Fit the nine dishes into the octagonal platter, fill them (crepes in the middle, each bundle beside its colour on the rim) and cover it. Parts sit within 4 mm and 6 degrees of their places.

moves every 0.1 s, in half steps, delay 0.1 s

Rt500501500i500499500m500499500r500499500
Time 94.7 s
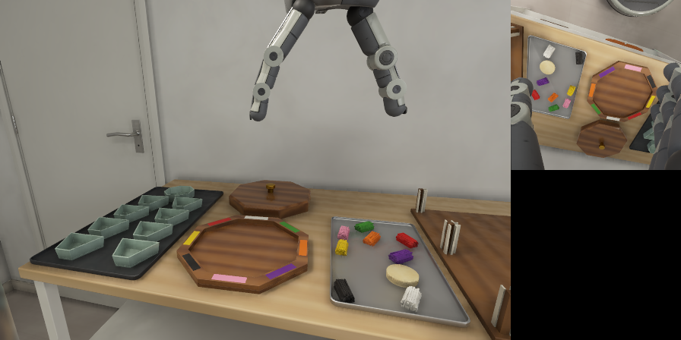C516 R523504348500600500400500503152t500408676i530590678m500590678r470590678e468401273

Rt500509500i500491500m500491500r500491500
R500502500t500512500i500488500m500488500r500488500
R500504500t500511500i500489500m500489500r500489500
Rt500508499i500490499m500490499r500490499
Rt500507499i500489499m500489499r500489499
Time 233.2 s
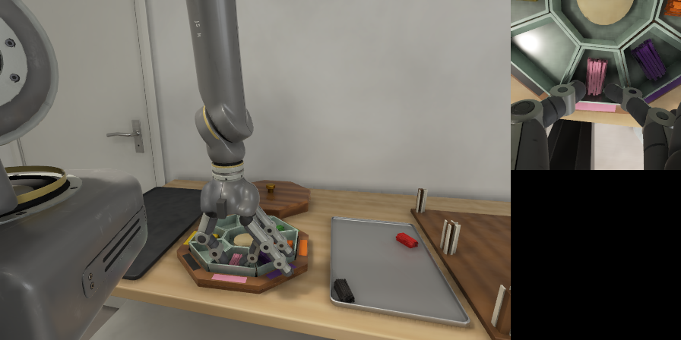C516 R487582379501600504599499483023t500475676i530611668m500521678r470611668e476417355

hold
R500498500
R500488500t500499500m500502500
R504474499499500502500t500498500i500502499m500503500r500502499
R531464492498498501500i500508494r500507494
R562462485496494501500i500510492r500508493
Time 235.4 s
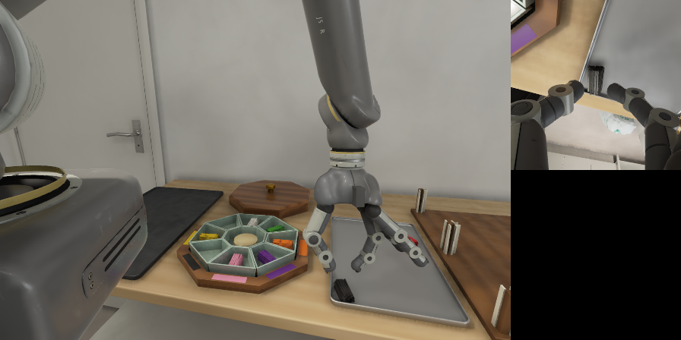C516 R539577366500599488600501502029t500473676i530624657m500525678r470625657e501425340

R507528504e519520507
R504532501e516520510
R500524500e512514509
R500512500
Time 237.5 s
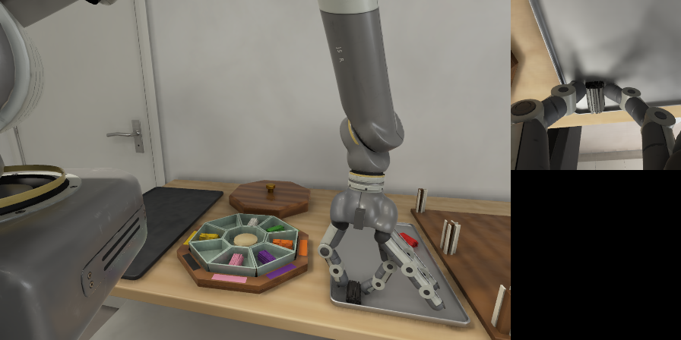C516 R545587365494599490589500455021t500475676i530624658m500520678r470625657e507433344

Rt500505499i500493506m500493498
Rt500505499i500492506r500492506
Ri500492506m500495499r500492506
Ri500492506r500492506
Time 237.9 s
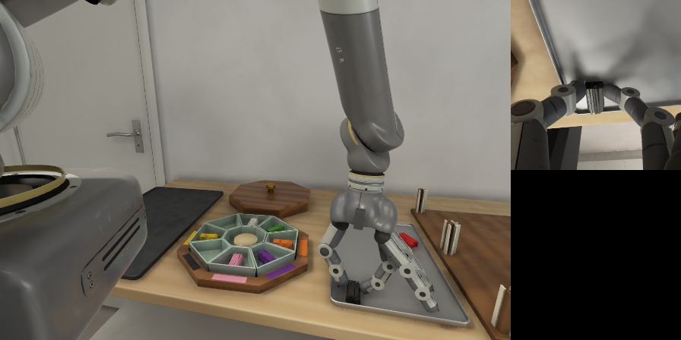C516 R545587365494599490589501455020t500476676i530614665m500519678r470616664e507433344

Ri500492505r500492505
Rr500493504
hold
R501502498i500495502r500495503
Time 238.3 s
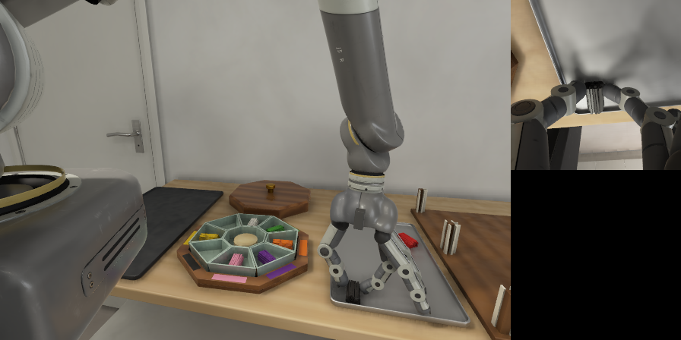C516 R545587365494599490589501455020t500476676i530606670m500519678r470606670e507433344

hold
R500500500
R500490500
R496476501500496500500
R473458508500474500500e472466487
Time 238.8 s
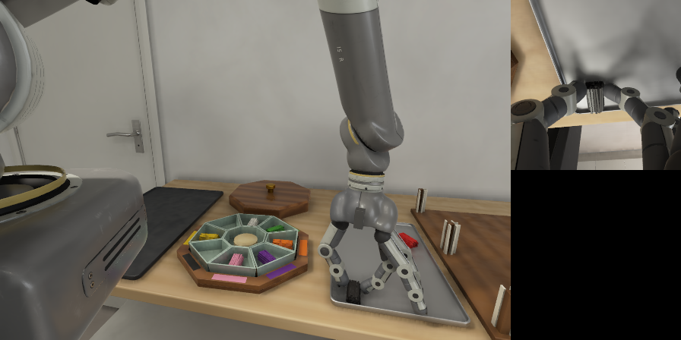C516 R545585365494599489590500455019t500476676i530602672m500519678r470603672e506431343

R448448516498452499500e455452488
R432456522499438498500
R425474526500430500500
R423488526500428500500
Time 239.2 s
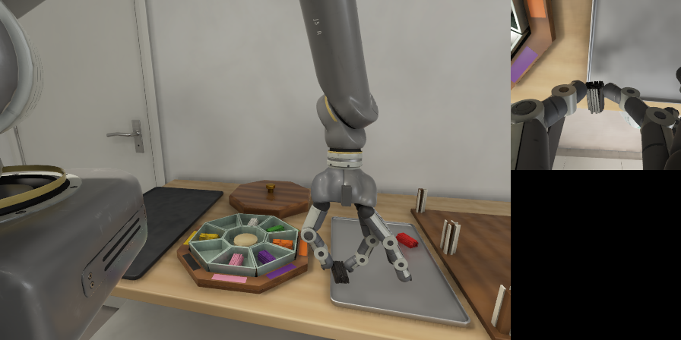C516 R533576369500599488600499493019t500476676i530602672m500519678r470603672e496421342

R425492526500428500500
R423496526500428500500
R424498524500428500500
R426500522500430500500e467486508
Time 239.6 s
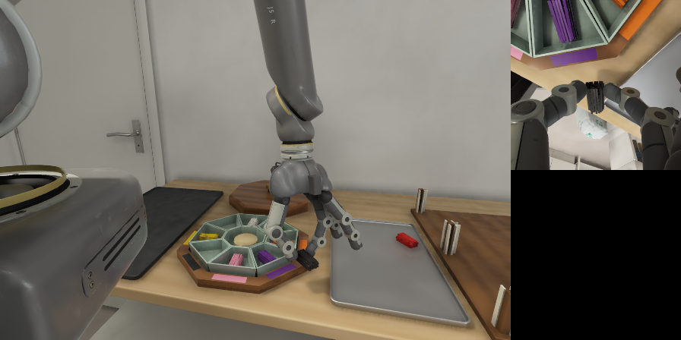C516 R516574374507599490588499547019t500476676i530602672m500519678r470603672e486417344

R426500524500430500500e467488508
R424500524500430500500e466488512
R424500524502428501500e466488512
R426500522502428501500e468490512
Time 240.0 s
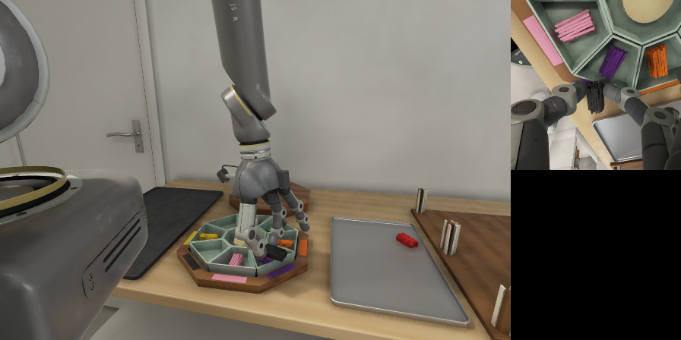C516 R499574380511599496550498587019t500476676i530602672m500519678r470603672e478414347

R426500522502430501500e468492510
R426502524502430501500e470496511
R426504524502428501500e472498513
R428504523502430501500
